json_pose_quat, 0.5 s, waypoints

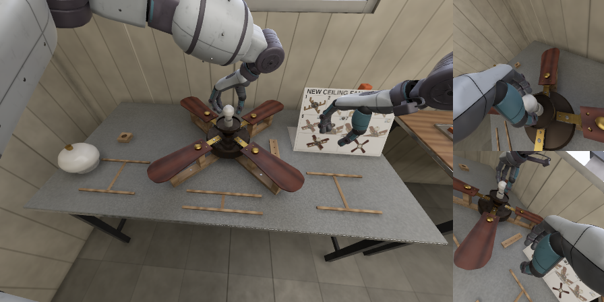R 647 -260 274, 1 0 -100, 85 52 1, 43, tips 21 26 153, 34 90 154, 9 90 155. L 775 96 242, 1 -1 -100, -12 -99 1, 54, tips 22 -21 153, 34 -95 155, 9 -95 155. Base. Camera 217 14 619, 66 11 -75, 16 -99 0
{"right": {"position": [0.647, -0.260, 0.274], "rotation": [0.006, 0.487, 0.873, 0.001], "gripper": 0.043, "thumb": [0.021, 0.026, 0.153], "index": [0.034, 0.090, 0.154], "middle": [0.009, 0.090, 0.155]}, "left": {"position": [0.775, 0.096, 0.242], "rotation": [0.005, 0.998, -0.058, 0.007], "gripper": 0.054, "thumb": [0.022, -0.021, 0.153], "index": [0.034, -0.095, 0.155], "middle": [0.009, -0.095, 0.155]}, "base": [0.000, 0.000, 0.000]}

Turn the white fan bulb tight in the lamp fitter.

{"right": {"position": [0.646, -0.261, 0.275], "rotation": [0.006, 0.487, 0.873, 0.003], "thumb": [0.021, 0.025, 0.153]}, "left": {"position": [0.775, 0.093, 0.243], "rotation": [0.000, 0.967, 0.255, -0.002], "gripper": 0.055, "thumb": [0.021, -0.021, 0.153], "index": [0.034, -0.095, 0.154]}}
